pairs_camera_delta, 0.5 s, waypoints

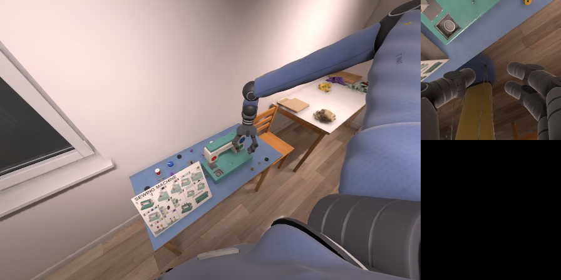R 206 58 861, 2 83 55, 100 3 -8, 43, tips 0 -33 176, 15 32 178, -15 32 178. Base. Head -20 45. Camera 1745, 0 -70 -71

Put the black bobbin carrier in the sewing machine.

position x=+126 y=+27 z=+139 rotation rx=+2.5 ry=+20.3 rz=+14.4 grip=+1 thumb thumb_x=+0 thumb_y=+0 thumb_z=+0 index index_x=+0 index_y=+0 index_z=+0 middle middle_x=+0 middle_y=+0 middle_z=+0 | base forward=+0 left=+0 turn_left=+0.0
